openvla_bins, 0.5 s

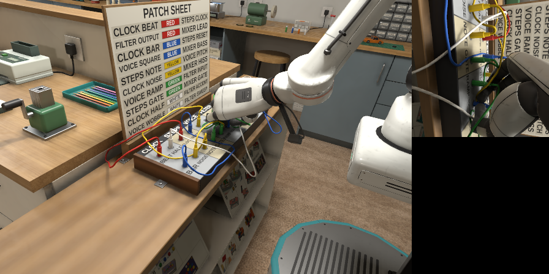R 64 -41 795, -5 24 97, -100 -6 -4, 0, tips 23 54 155, 26 79 158, 9 64 90, -14 61 80, -31 59 73. Base. Camera 421, 6 -86 -51

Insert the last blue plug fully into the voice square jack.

128 129 129 128 128 128 1 127 123 131 126 134 131 128 128 130 128 128 130 129 127 130 128 128 128
